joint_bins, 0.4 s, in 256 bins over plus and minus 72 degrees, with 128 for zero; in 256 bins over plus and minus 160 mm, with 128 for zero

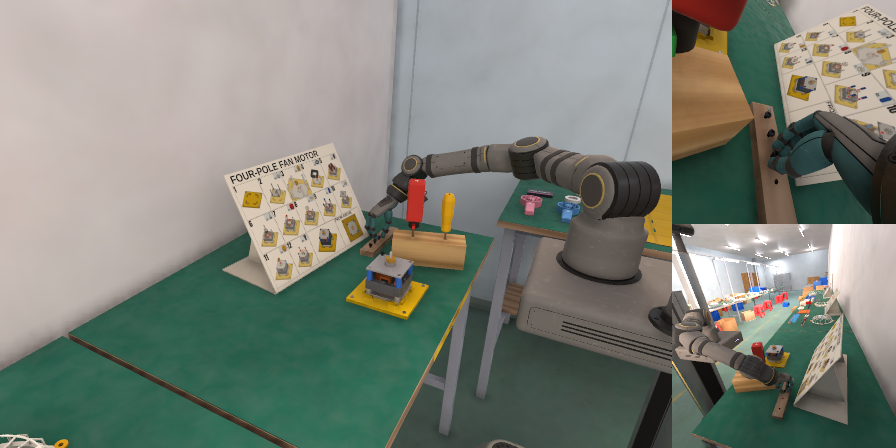R joints 55 89 69 54 -42 52 -65, 598 -158 31, 0 0 -100, 70 71 0, 10, tips 13 29 105, 20 51 106, 5 51 106. Torso joints 589. Base. Camera 139 938 577, 44 -80 -40, -87 -49 1

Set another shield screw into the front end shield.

128 128 128 128 128 128 128 12 128 130 127 128 127 128 128 128 127 128 128 128 128
